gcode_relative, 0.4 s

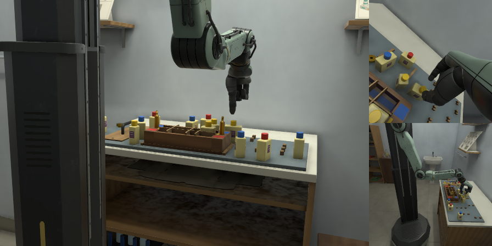R 293 563 139, 0 -1 -100, 22 98 -1, 18, tips 19 30 149, 20 83 150, 8 52 89, -14 48 79. Base. Camera 113 -706 327, 1 98 -19, 100 0 3

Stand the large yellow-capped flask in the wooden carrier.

G91 G1 X5.0 Y3.7 Z-11.7 A0.0 B0.1 C0.4 S17.7
